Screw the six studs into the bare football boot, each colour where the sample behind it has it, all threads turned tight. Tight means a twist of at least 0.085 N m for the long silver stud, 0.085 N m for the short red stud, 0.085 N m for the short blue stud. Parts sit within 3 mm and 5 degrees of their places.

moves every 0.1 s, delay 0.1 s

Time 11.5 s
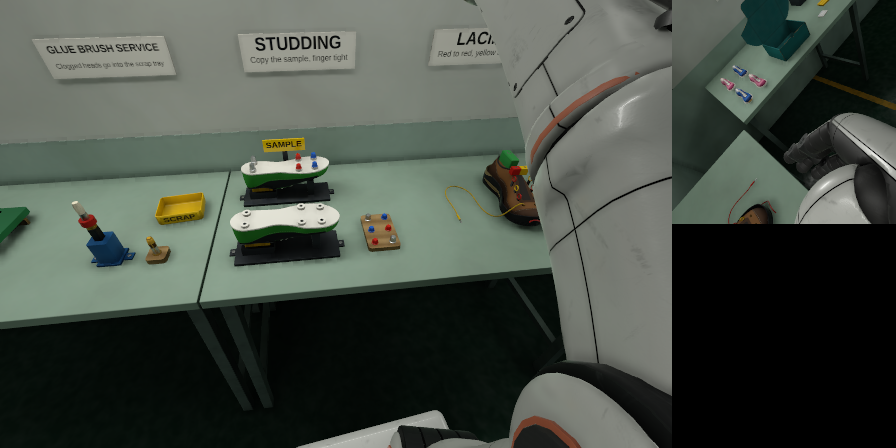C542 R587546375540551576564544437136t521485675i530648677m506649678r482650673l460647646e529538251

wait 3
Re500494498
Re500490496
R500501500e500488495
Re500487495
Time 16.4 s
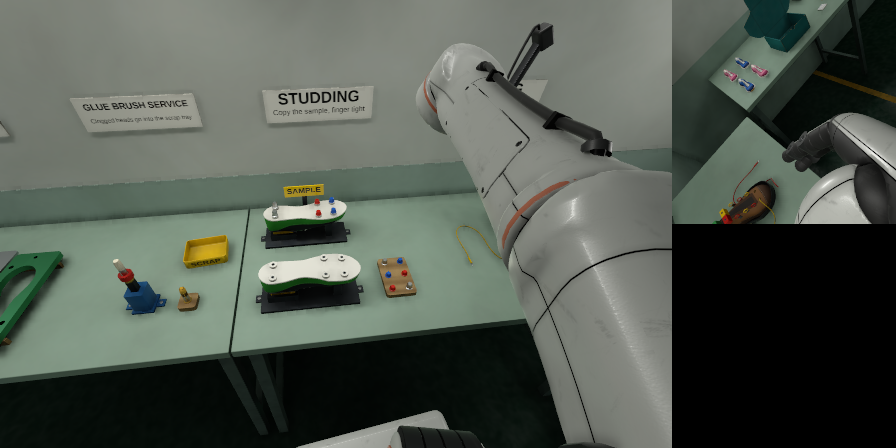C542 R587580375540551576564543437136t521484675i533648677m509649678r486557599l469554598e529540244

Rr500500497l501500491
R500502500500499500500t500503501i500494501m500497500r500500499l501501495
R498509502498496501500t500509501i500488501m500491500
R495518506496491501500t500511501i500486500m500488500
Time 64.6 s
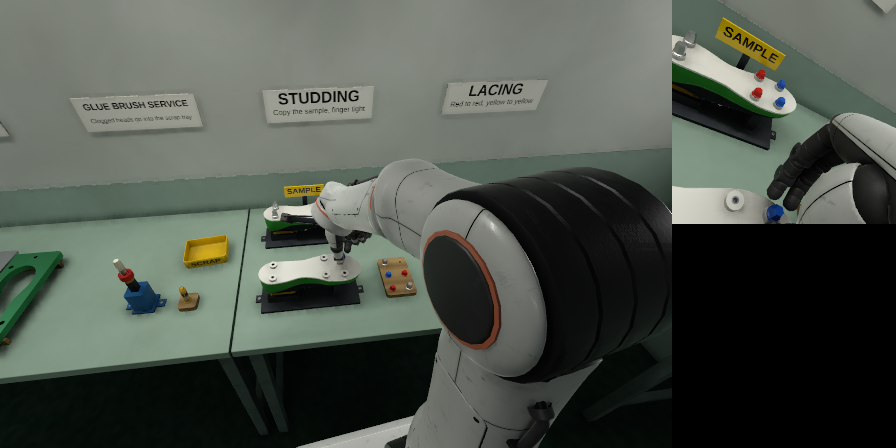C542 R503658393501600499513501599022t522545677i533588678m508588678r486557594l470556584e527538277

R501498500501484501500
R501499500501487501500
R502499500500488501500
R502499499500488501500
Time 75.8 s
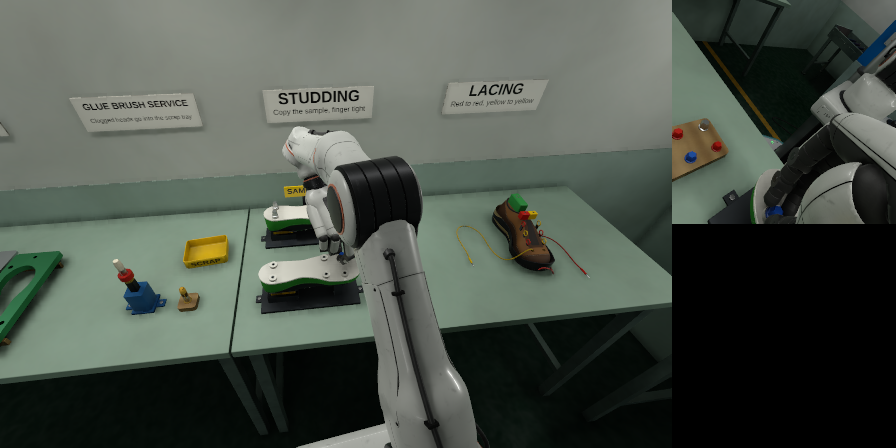C542 R503658394502600500535500406006t521552676i534579678m509579678r486561579l469559572e514565329

R502500499500551502500t501509497m500495498
R501500499501541502500t501504499i500498499m500498499
R501499499501530502500t500499500i500501500m500501500
R501499499501516501500
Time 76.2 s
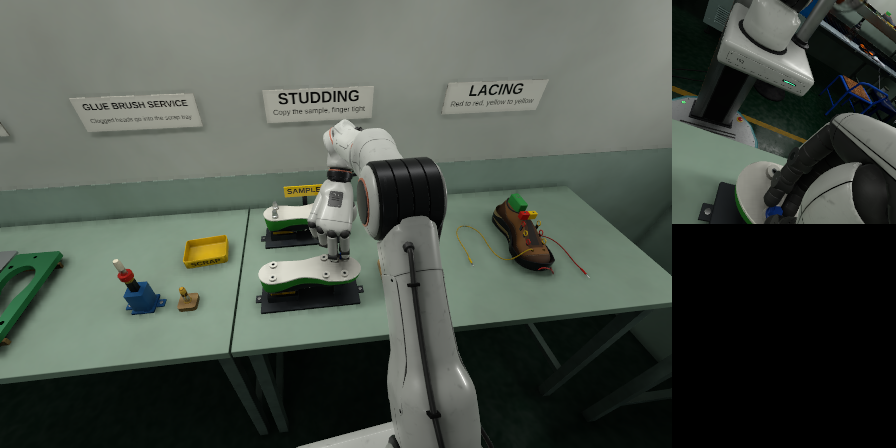C542 R502658394501600500468500405006t521551676i534579678m509579678r486561579l469559572e522564329

Rt500498500i500502500m500502500
Rt501498500i500503500m500503500
R501499499500500501500t501496500i500506500m500505500r500500501l500500501
Rt500495500i500507500m500507500r500499502l500499502
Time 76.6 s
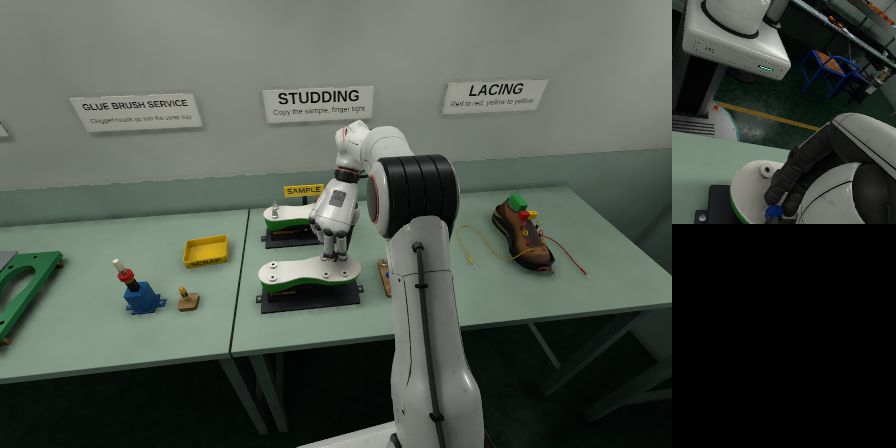C542 R503658394501600500460500409012t521549677i534582678m509582678r486561579l469559572e523563329

R500500499t500497500r500497509l501497508
R500500499500499500500r500498506l501498505
R500499499500492500500l501498508
R500499499500482500500r500498505l501499506
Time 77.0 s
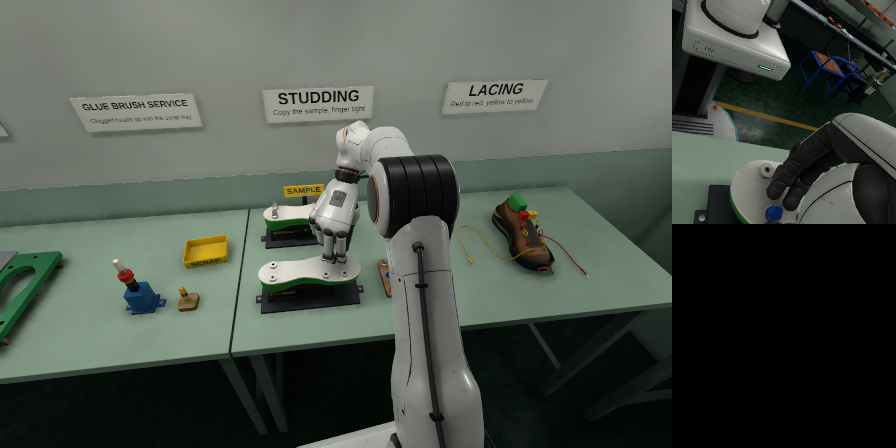C542 R503658394500600500461500408022t521545676i534588678m509588678r486558587l469557579e522564329

R500500499500468500500
R500500499500456500500r500498504
R500499499500450499500r500500503
R500499499500448499500r500501502
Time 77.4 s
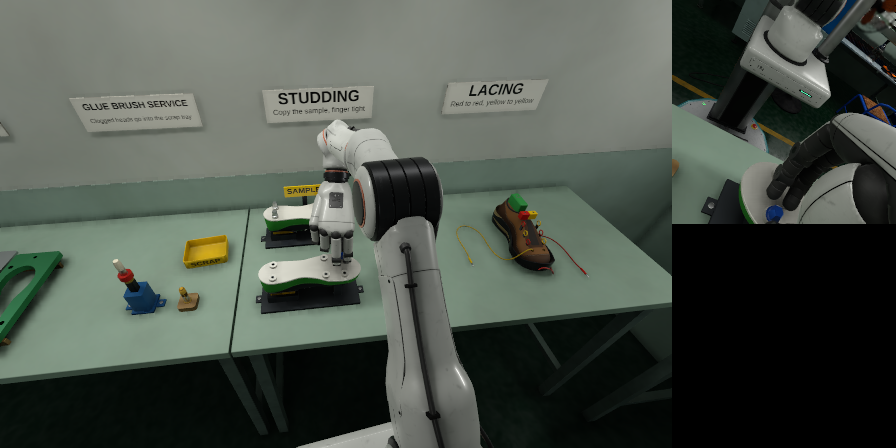C542 R503658394499600500513500401022t521545677i534588678m509588678r486556592l470555584e515565329

R500499499500448499500
R500499498500448498500
R500499498500448498500
R500499499500448499500
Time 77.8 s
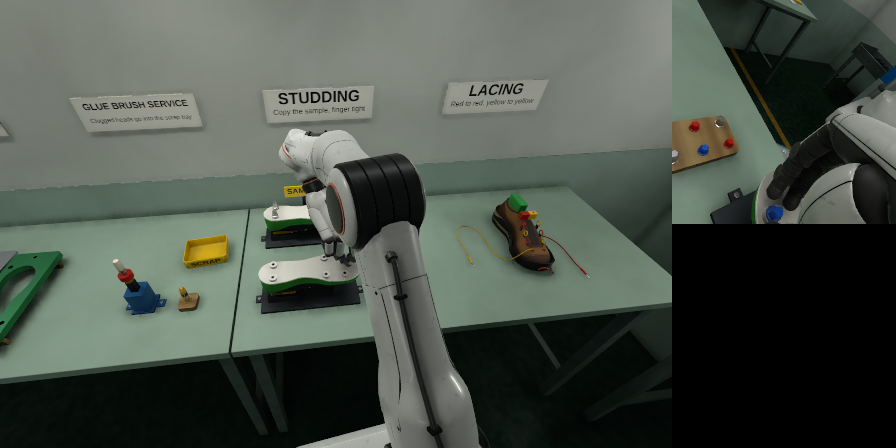C542 R503658394499600500579501439022t521545677i534588678m509588678r486557593l470556584e509557318

R500498499501449499500
R500498499501449499500
R500498499501448499500
R501498498501448500500
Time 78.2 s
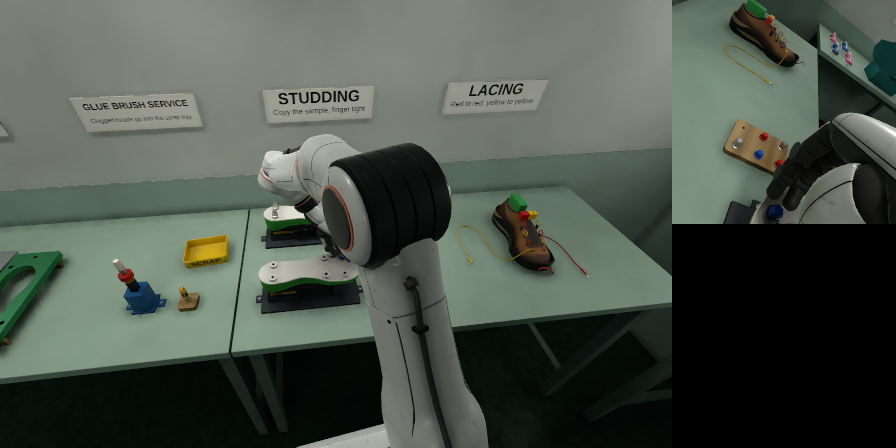C542 R503659394500600499599500512022t521545677i534588678m509588678r486557593l470556584e513546301

R501498498501449500500
R501498498501450500500
R500498498501452501500
R501499498501454501500
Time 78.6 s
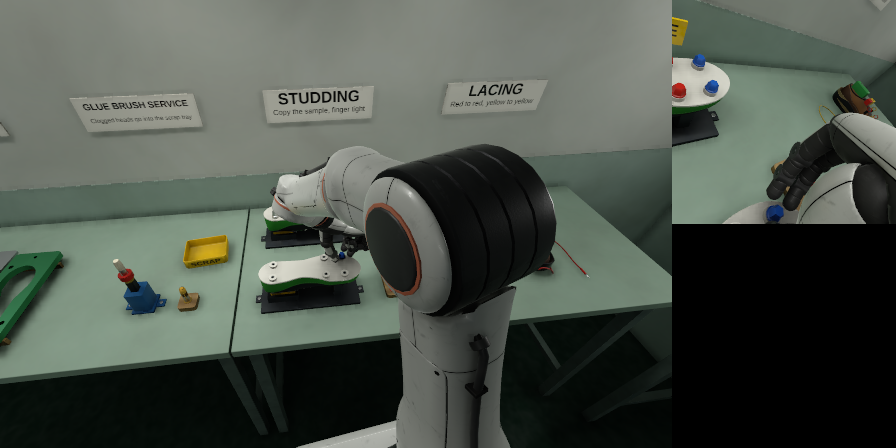C542 R503659394501600499563501577022t521545677i534588678m509588678r486557593l470556584e523539284

R501499498501460501500
R501498498501469501500
R501497499502476501500
R501498500501481501500
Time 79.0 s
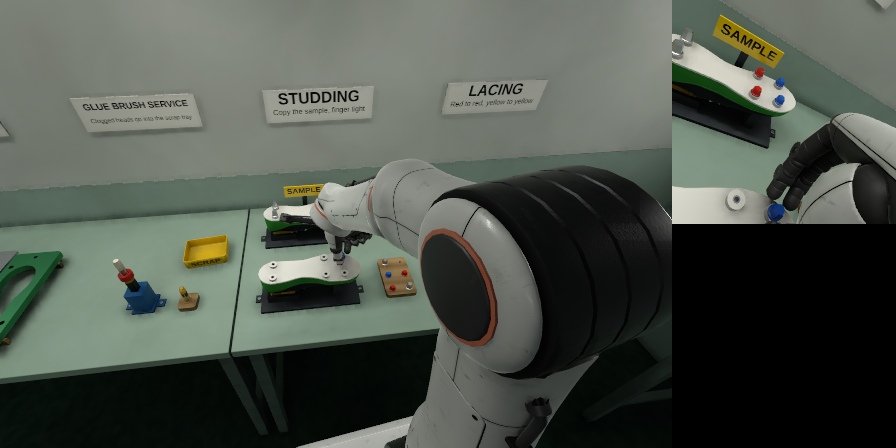C542 R503659393501600499514501599022t521545677i534588678m509588678r486557593l470556584e527538277

R501499500501484501500
R502500500501486501500
R502499500500488501500
R501499500500489501500
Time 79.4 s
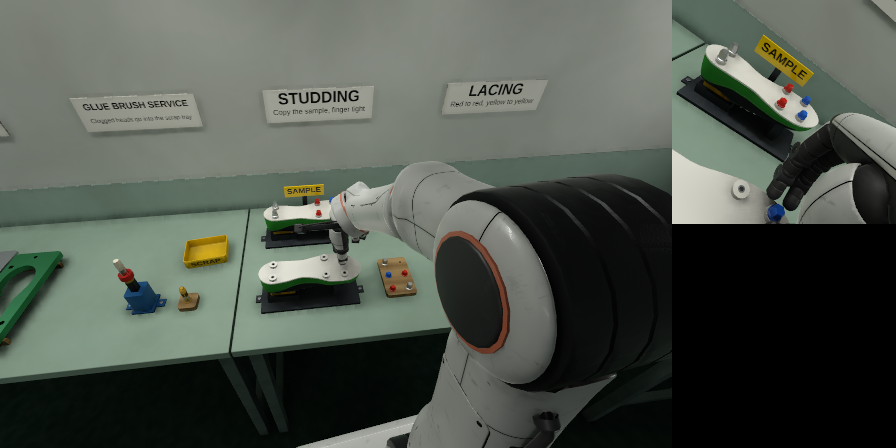C542 R503659393501600500490501599022t521545677i534588678m509588678r486557593l470556584e528537277

R501500500500489501500
R502500499500488500500
R502500500500488500500
R501500500500487500500
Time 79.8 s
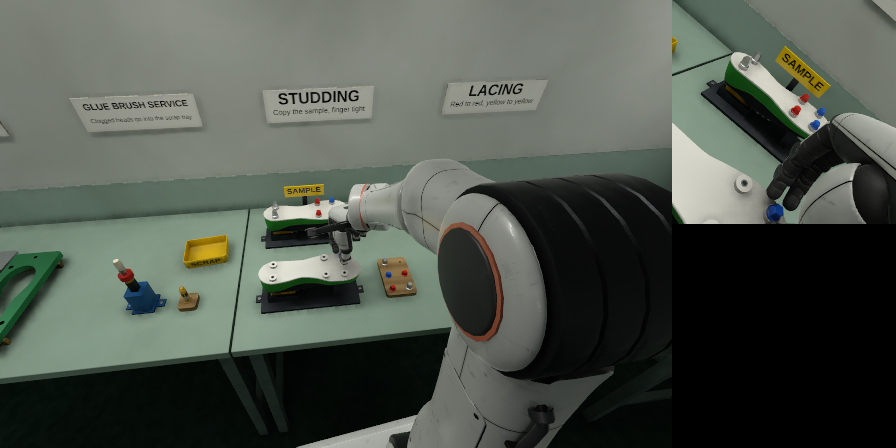C542 R503659393501600499473501596022t521545677i534588678m509588678r486557593l470556584e529538278

R501500500500486501500
R501499500500484501500
R501499500500481500500
R501500500500479500500
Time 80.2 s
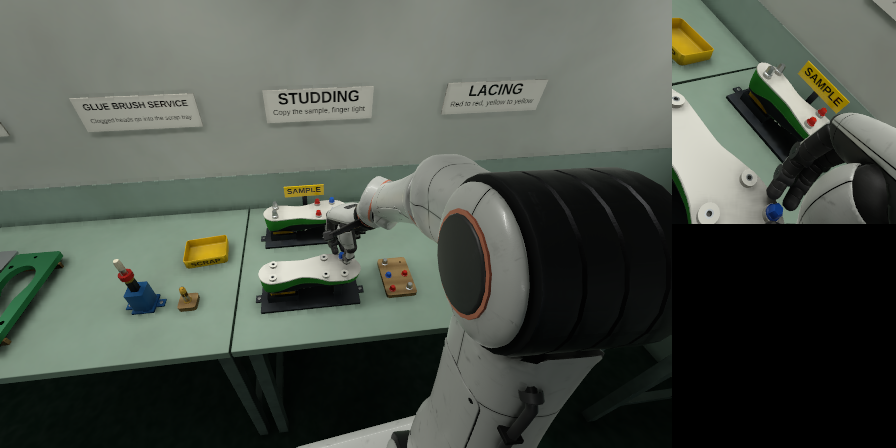C542 R503659394501600500452501587022t521545677i534588678m509588678r486557593l470556584e529538282

R501499501500481501500
R501500500500485501500t500504500i500496500m500496500
Rt500505500i500495500m500495500
R501500499500498500500i500495500m500495500
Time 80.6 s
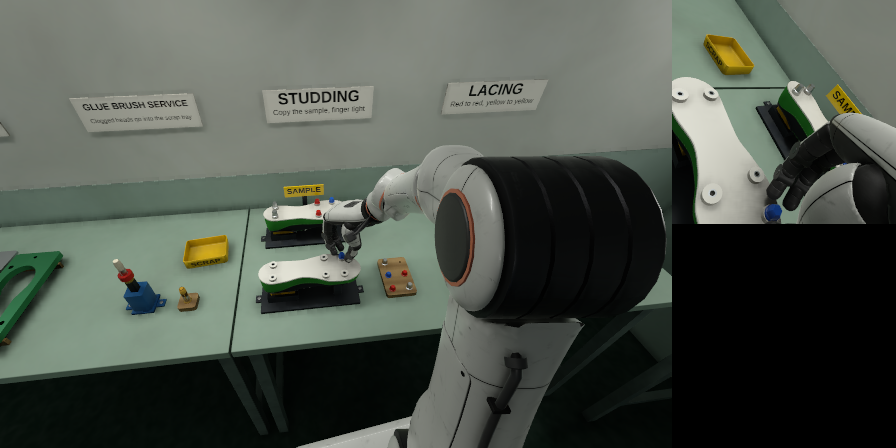C542 R503659394500600500431500572018t521547677i534586678m509586678r486557593l470556584e530539287

Rt500504500i500495500m500495500
R500499499t500504500i500495500m500495500
Rt500504500i499495500m500495500
Rt500499500i499500500m500495500
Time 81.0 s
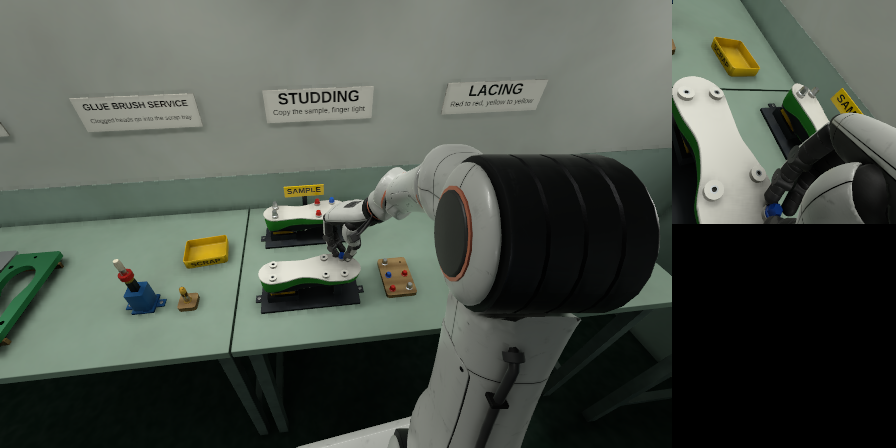C542 R503659394500600500431500572008t521551677i534581679m509580678r486557593l470556584e530539287

Rm500495500
Rt501509497i499494498m500497498
Rt502519494i498489496m500495496r500501496l500500497
Rt502522493i498488496m499493495r500500496l501500496
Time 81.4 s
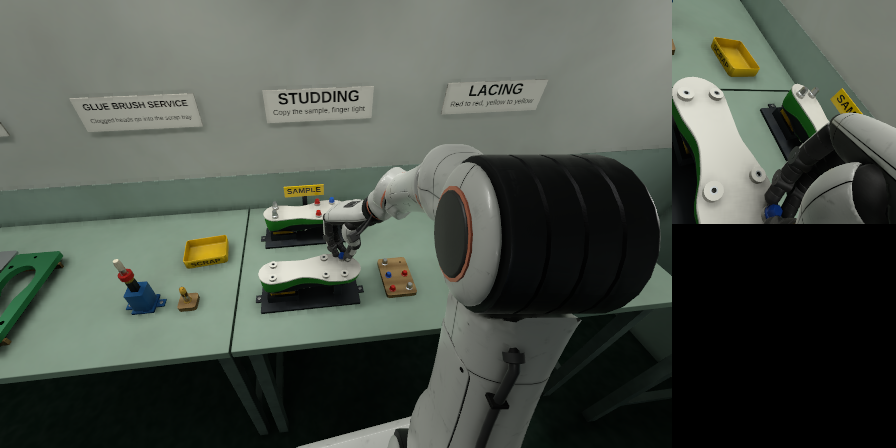C542 R503659394500600500431500572006t521551676i534580678m509577678r486557593l470556584e530539287

Rr500500496
Rr500500496l501501496
Ri498488496m500495498r500500496
Rm500498499r499501496l501501497
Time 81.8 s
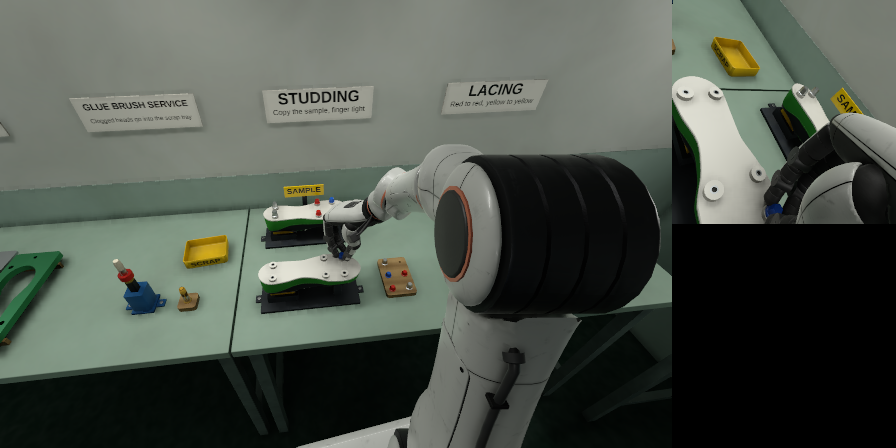C542 R503659394500600500431500572001t520554676i534580678m508572675r486557588l470556579e530539287

Rt505519493i497486495r499501496l500501497
R500499500500502500500t505523491i496485494m500498499r500501496l500501497
R500499499500509500500t506526491i495483494m500497499r500501496l500501497
R500499499500516500500l500501497
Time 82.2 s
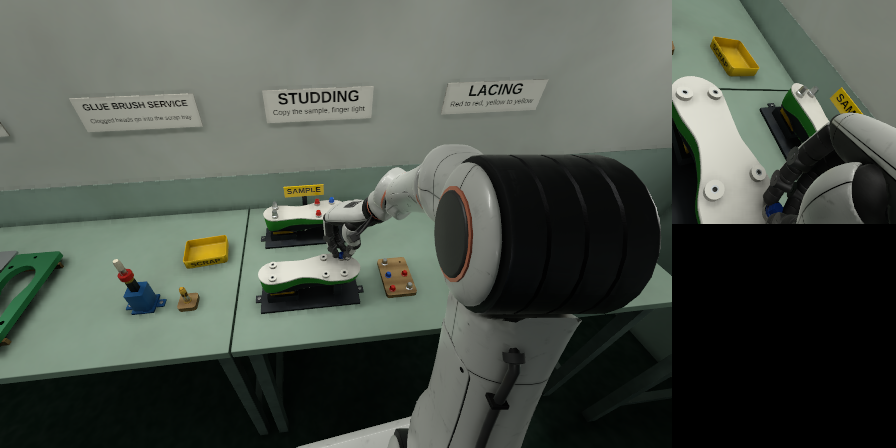C542 R503659394500600500433500574000t519555676i535580678m508572675r486558583l470558575e530539285

R500500499500519500500t507525491m500496499r499502498
R500501498500520500500i496482492l500501498
R500501498500519499500
R500501498500517499500i496481492r500502499
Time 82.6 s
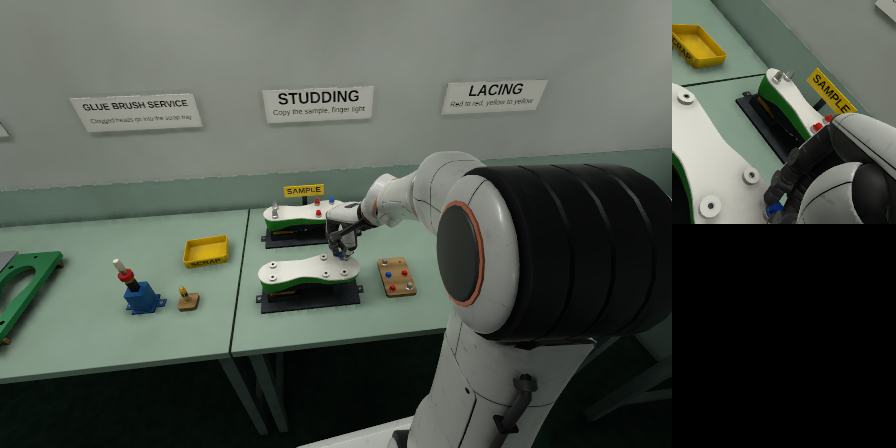C542 R503659394499600500457500590000t519556676i535580679m508572675r486560580l469559572e529538280

R500501499500515500500
R500501499500513500500
R500501499500512499500t508525490
R500501499500511499500
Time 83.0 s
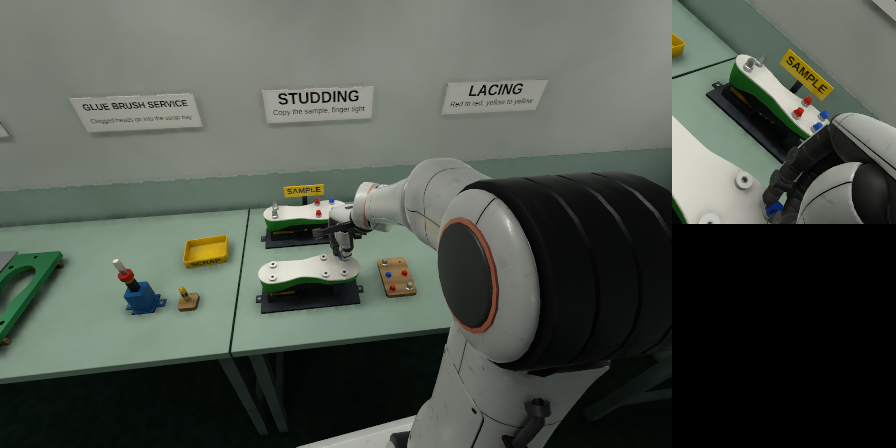C542 R503659394500600500477500597000t519556676i536579678m508572675r486561580l469559572e529538278

R500501499500511500500
R500501498500511500500
R500501498500513500500
R500501499500514500500t509524491i494481493m500497499
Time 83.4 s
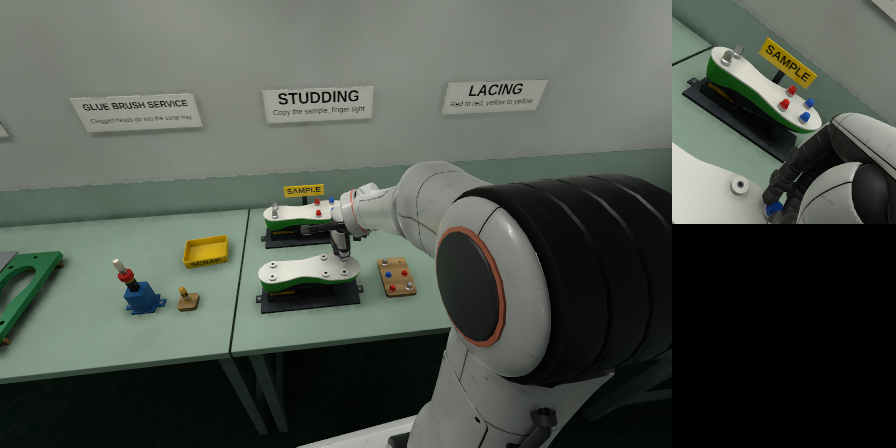C542 R503659394500600500494500600000t519556676i536579678m508572675r486561580l469559572e528537277

R500502499499517499500
R500502499499520499500
R500501499500521499500t510524491i494480492
R500501499500528500500
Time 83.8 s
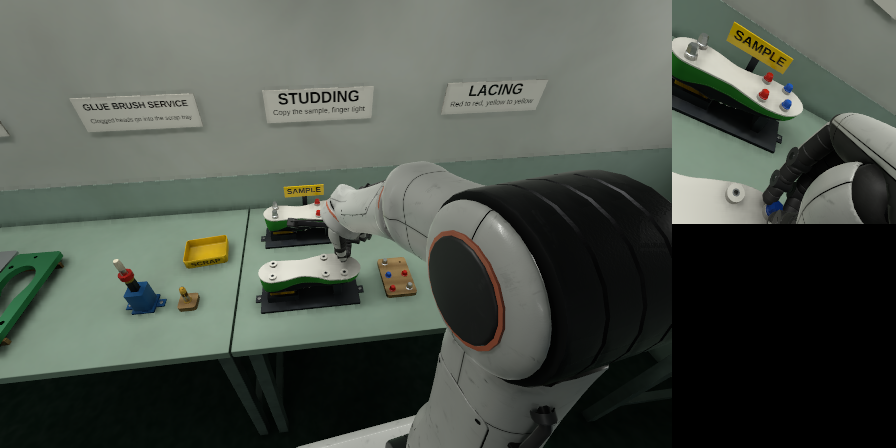C542 R503659394500600500521500598000t519557676i536580679m509572676r486561580l469559572e527538278

R500501499500538500500
R500501499499544499500
R500501499499548499500t510524490i494479491m500498499
R500501499499549499500
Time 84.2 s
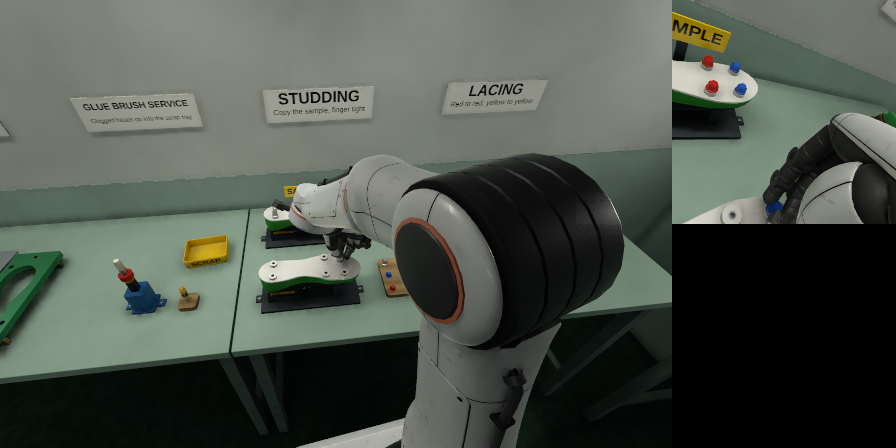C542 R503659393499600501571500570000t520556676i535580679m509572675r486561580l469559572e520540289

R500501499499547499500
R501501499499543499500
R501502499499536500500t510525490i495481492m500499500
R501502500499528500500
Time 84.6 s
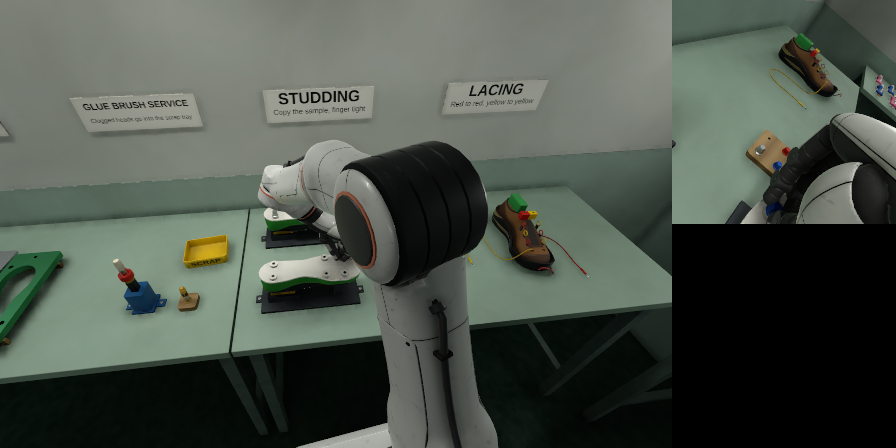C542 R502659393500600501599500511000t519556676i535580679m509572675r486561580l469559572e511547304

R502501500499520500500
R502501500499512500500
R502501500499506501500t513525490i494481492
hold
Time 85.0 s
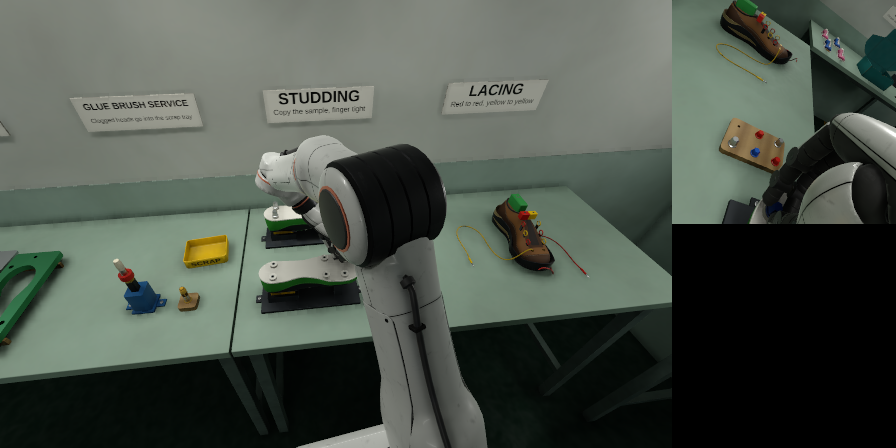C542 R502659393501600500599499486000t518556675i536579678m508573676r486561580l469559572e509551309

hold
R502500500t509516494i496487495m500498499
R503499500t502504499i499497499m500499500
R503498501t500499500i500501500m500501500
R503497502t500499500i500502500m500502500
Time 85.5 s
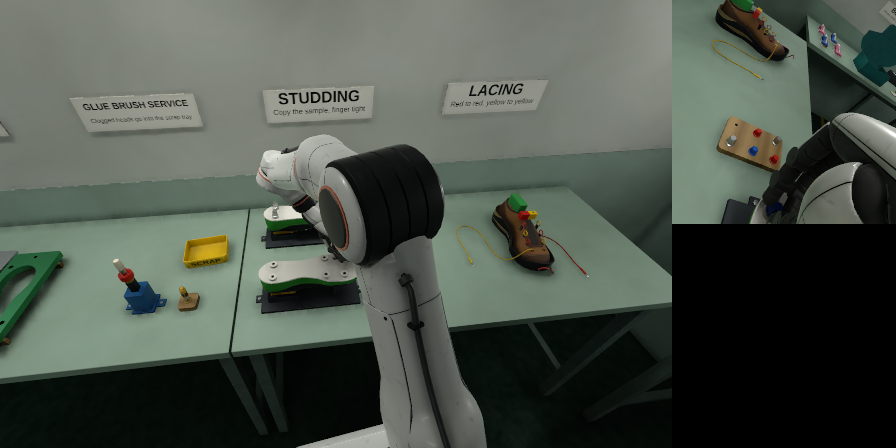C542 R502659393500600499599500485000t518555676i536579678m508573676r486561580l469559572e509551309

Rt501498500i500502500m500503500
Ri500502499m500503500
Rt502494500i500507500m500510501r500499502l500499502
Rt503491500i498508500m501514502r500500505l501497507
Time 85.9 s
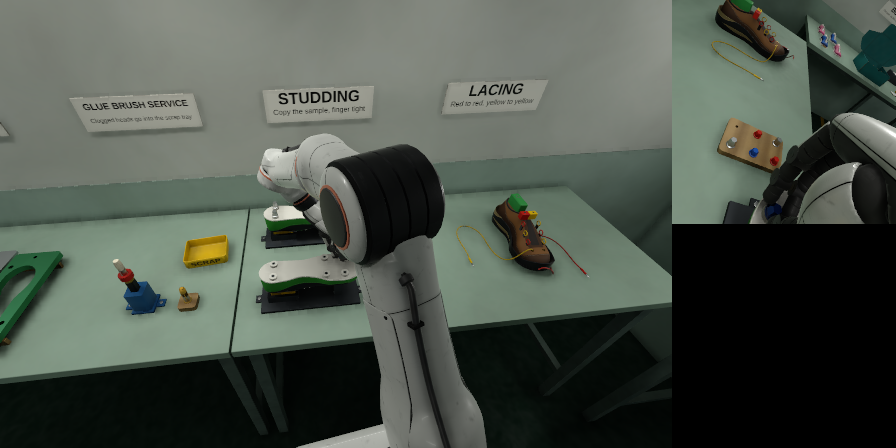C542 R503658394500600500599500485006t518552676i536582678m508576676r486561580l469559572e510551309

Ri498505500r500498505l500498505
Rt501497501m501505501r500497509l501497505
R501499499500499500500l501499506
R501499499500491500500m500499500r499501505
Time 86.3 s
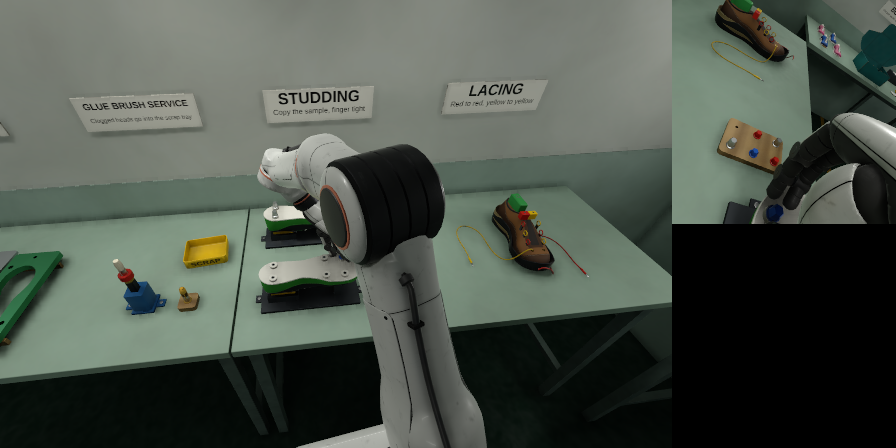C542 R503658394500600500599500485023t521544676i534588678m509589678r486558588l469555579e510551309

R501499499500479500500r500500503l500501504
R501499498501465500500r500500503l500500502
R502499498501454500500r500499502
R502499497501449500500l501500501
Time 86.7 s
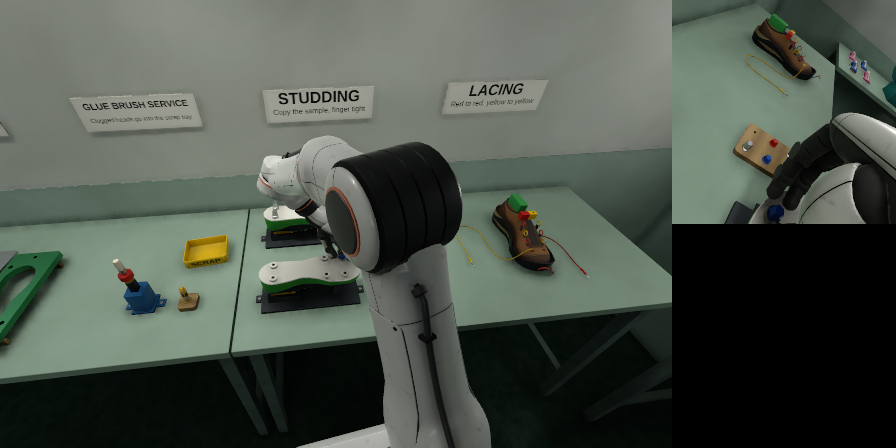C542 R503659394500600499597500524022t521545677i534588678m509588678r486558593l469556584e514544298

R502499497501452501500
R502499498501463501500
R502499498501475500500t500504500i500498500m500497500
R501499499501488500500t501506500i500495500m500495500
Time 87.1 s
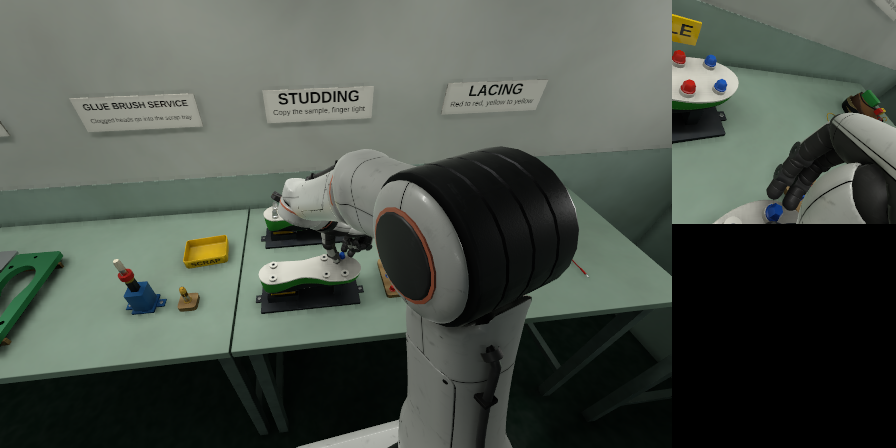C542 R503659393500600499564500577022t521545677i534588678m509588678r486558593l470556584e522539285

Rm500495500
Rt500505500i500495500m500495500
Rt500505500i500495500m500495500
Rt500500499i500495500m500495500
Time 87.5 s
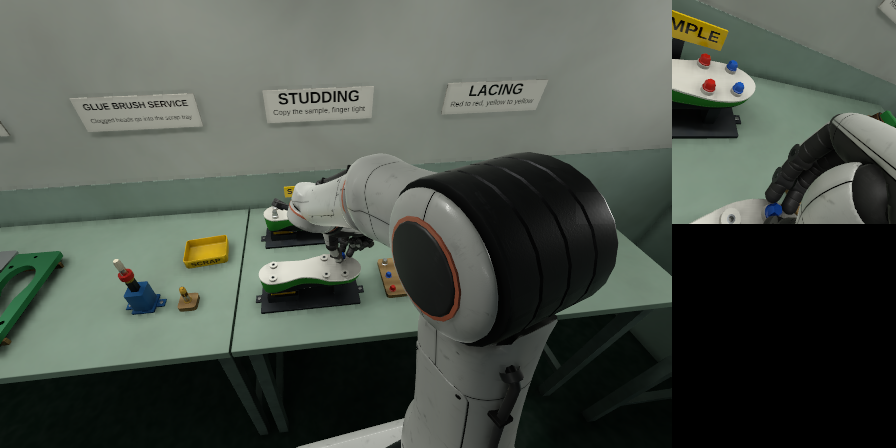C542 R504659393500600500559500581010t521551677i534583678m509582678r486558593l470556584e523539284

Rt500500499i499500500m500495500
Rm500495500
Rt500501500i499497499m500500499
Rt501511497i499492498m499497498r500500498l500500498
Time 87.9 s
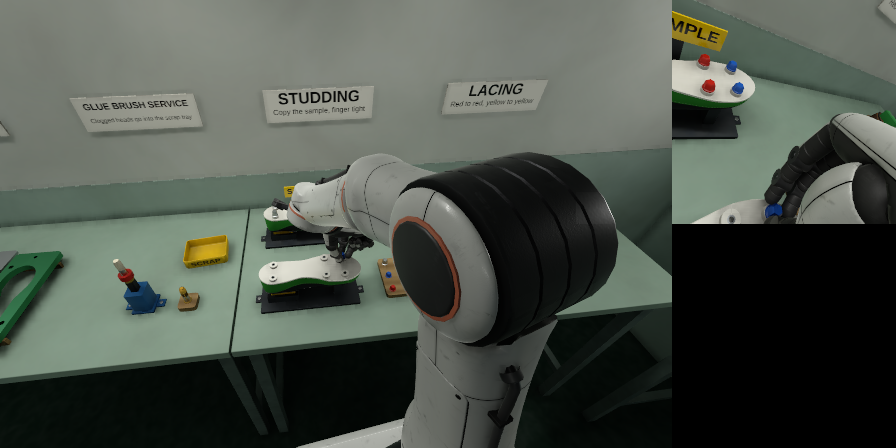C542 R504659393500600500559500581008t521550677i534582678m509577678r486558593l470556584e523539284

Rt502518494i498489496m499494496r500500496l501500496
Rt501516495i498490497r500500496
Rt501513496i498492497m500497498r500500496l501501496
Rt501515495i498490497m500496498r500500496l501501496
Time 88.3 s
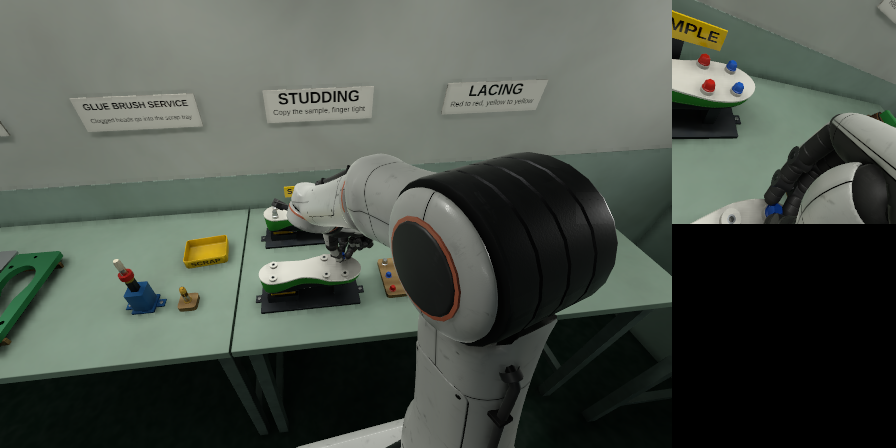C542 R504659393500600500559500581004t521553676i534580678m508575676r486557590l470556581e523539284

Rt502518494i498489496m500495497r500501496
Rr500501496l500501497
Rt501518494r500501496l500501497
Rt501519494i497488496m500496499r500501496l500501497
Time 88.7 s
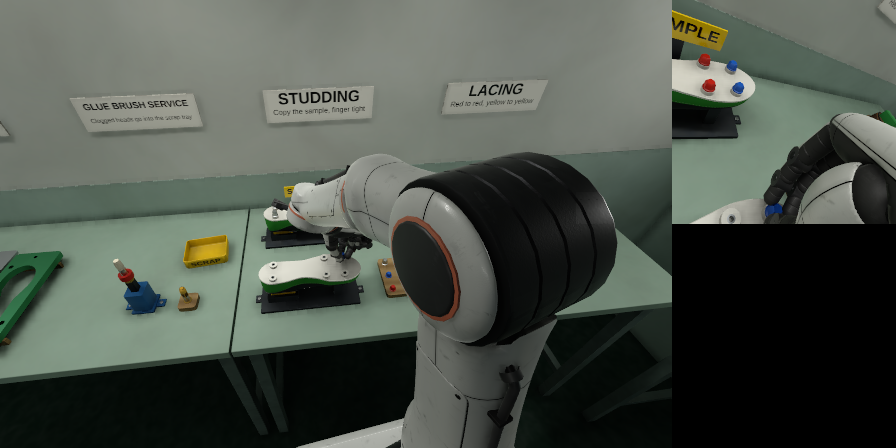C542 R503659393500600500559500581002t522553676i535580678m509573675r486558585l470557576e523539284

R501499500500501500500t502523492i496486495m500494498r500501496l500501497
R501499500500508500500t502525490i496485494m499493497
R501500499500519500500r499502498l500501498
R500501499500532500500t502522492i497486495m499494497
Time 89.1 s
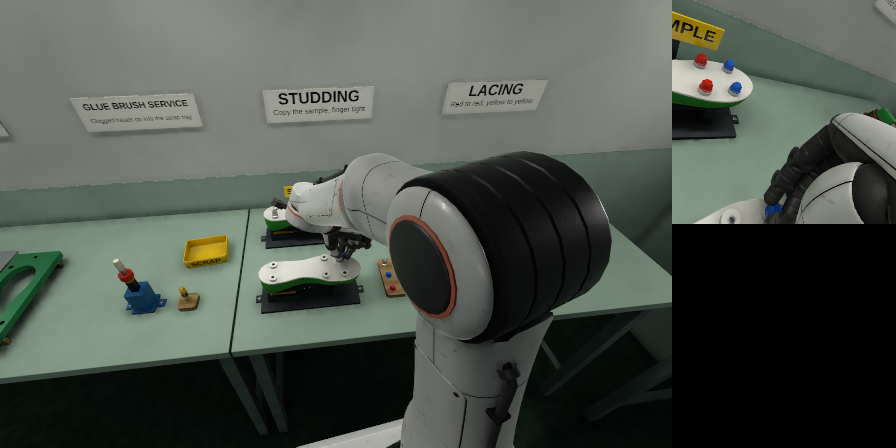C542 R503659393500600500566500575001t521554676i534580678m508573676r486559580l469559573e521540287

R500502500500543500500t504524491i497485495m500493497r499502499
R500502500499545500500t506524491
R500501499499542500500
R500502499499535500500t509524491m500492496
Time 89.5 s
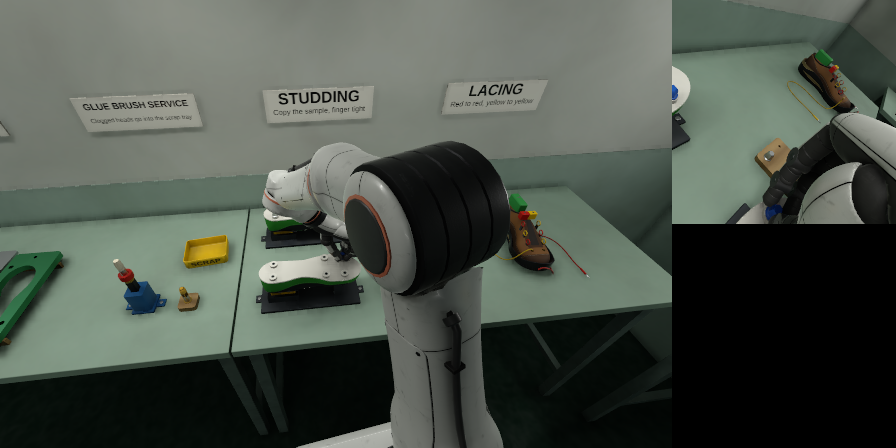C542 R503659393500600501597500524000t516555675i535578678m508573676r485561579l469559572e512546301

R500502499499528500500
R500501499499520501500t512523492
R501501499500513501500
Rt513522492
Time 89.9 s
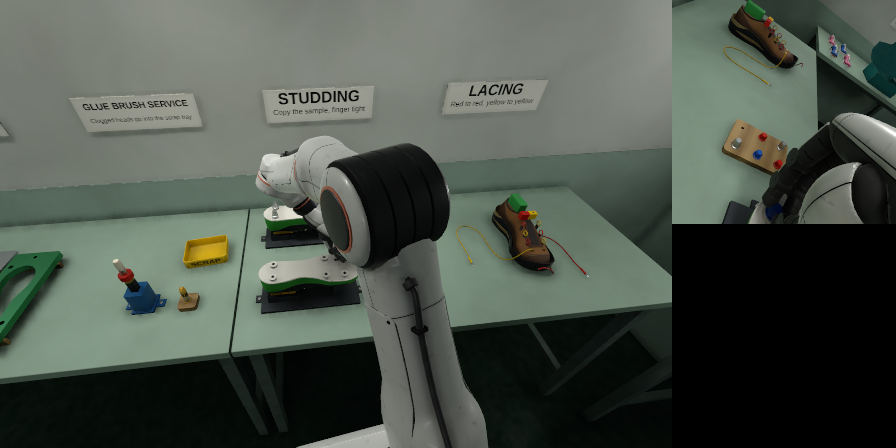C542 R503659393501600500599499488000t515556675i535577678m509573676r485561579l469559572e509551309

hold
Rt515522492
Ri495487494
Rt512517494i496490496m499494497
R501500499t504506499i499497499m500498499
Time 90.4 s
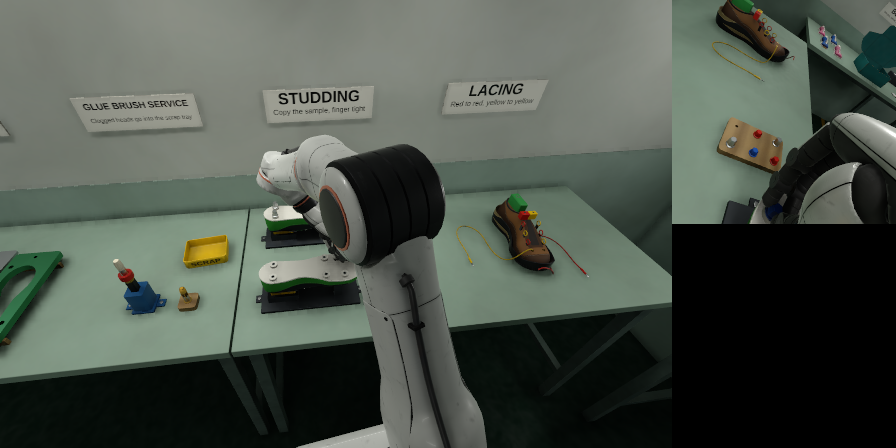C542 R503659393500600500599500486000t515556675i535577678m508573676r485561579l469559572e509551309

R501499499t500499500i501500500m500501500
R502498500t500499500i500501500m501502500
R502497502t501498500i500502500m500502500
R502497502t501498500i499502500m500503500
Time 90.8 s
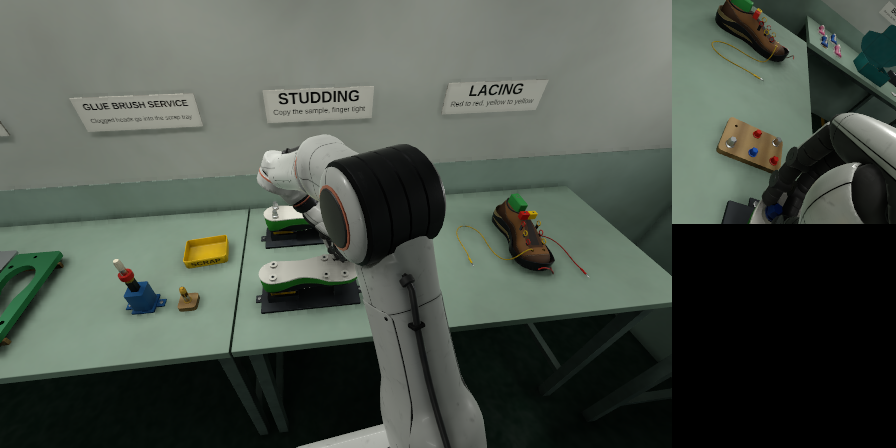C542 R503659393500600500599500485002t513554675i536579678m509575676r485561579l469559572e510551309

Rt502494500i500507500m500508501r500499502l500499502
Rt506490501i499509500m500513502
Rt508489501i499507500m500510502r500497508l501497507
Rt505496501r500498506l501498505
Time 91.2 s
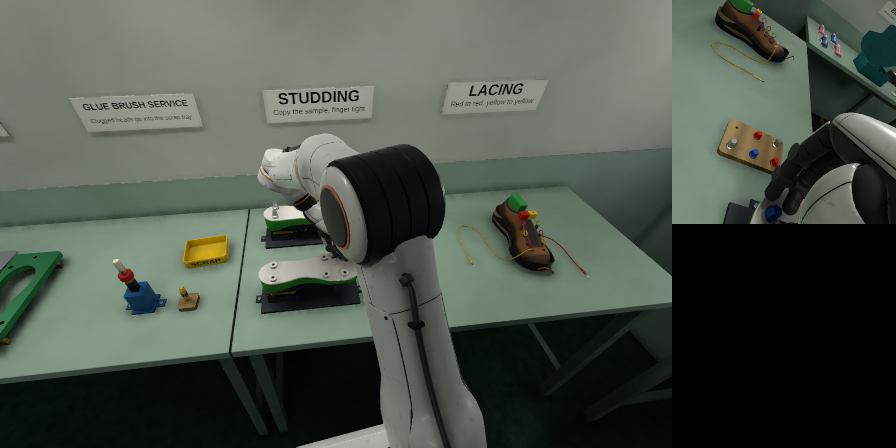C542 R503658394500600500599500485022t519544676i535588678m509587678r486559583l469558575e510551309

Rt502501500i499500500l501498508
Rt500503500r500500503
R501496499r500500503l501500505
R501492499r500500503
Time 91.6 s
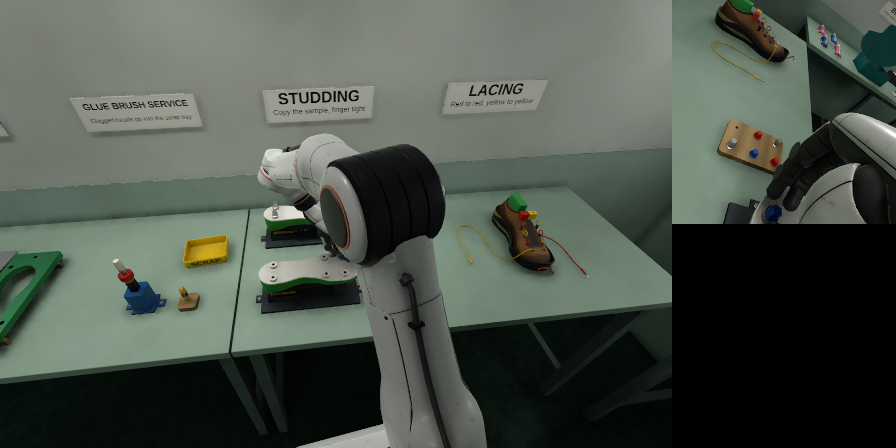C542 R503658394500600500599500485021t521545676i534588678m509588678r486558589l469555583e510551309

R501489499r500500503l501500502
R502487499r500500503
R510484501500498500500
R521483502500493500500r500499502
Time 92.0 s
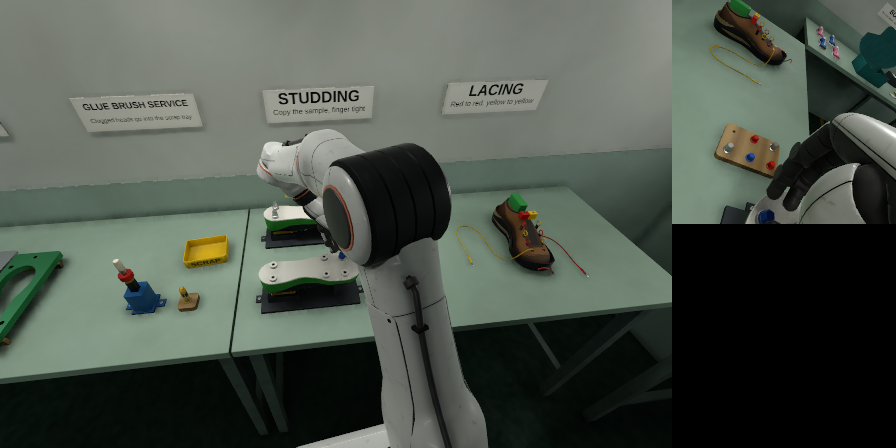C542 R504653394500600500599500486021t521545676i534588678m509588678r486558593l470555585e511549307

R539488504500482500500
R552496506500472500500
R555503506500466500500
R552507505501463500500
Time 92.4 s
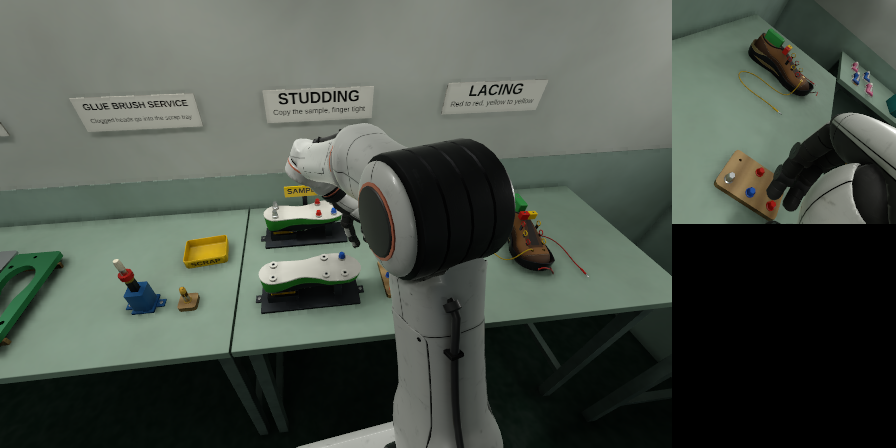C542 R524651397499600499597501524021t521545676i534588678m509588678r486557594l470555585e521542296

R546512504501464500500
R542518504502466499500
R538523504502467499500
R534531503502468499500
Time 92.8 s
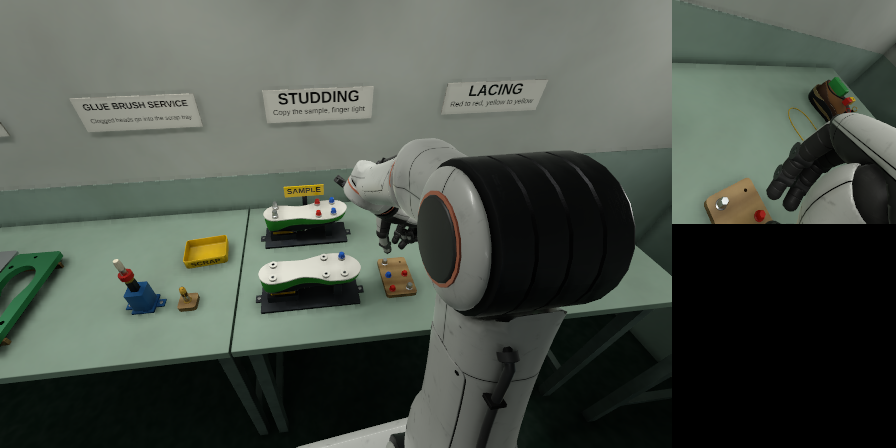C542 R542659399500600498571501570021t521545676i534588678m509588678r486557594l470555585e529539286

R529537502502472500500
R518534500501480500500
R508522500502489500500
R502511500502496500500
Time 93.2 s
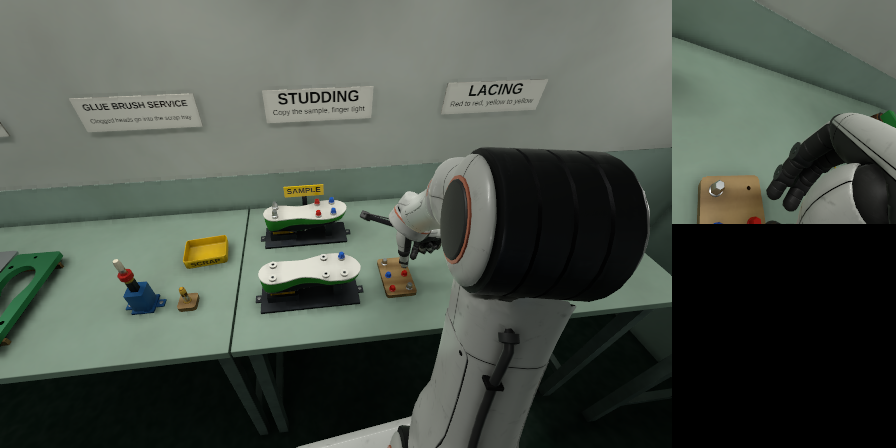C542 R551672400500600499546501589021t521545676i534588678m509588678r486557594l470555585e532540291

R501506499501499500500
hold
R500500499
hold
